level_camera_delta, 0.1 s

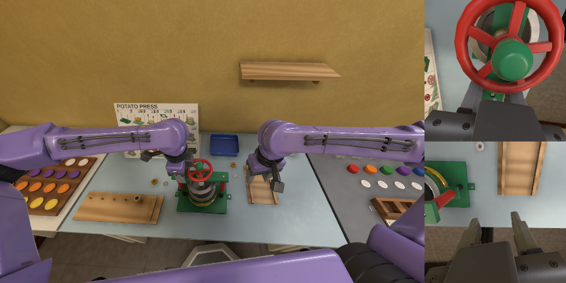R 156 453 228, 0 100 0, 99 0 16, 50. L -108 467 251, -1 100 0, -4 0 -100, 35. Base. Head -6 49. Camera 669, 0 75 66, 100 0 0

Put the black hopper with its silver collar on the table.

R500500499500500500500 L498452500500500499465 B500500500 E500500
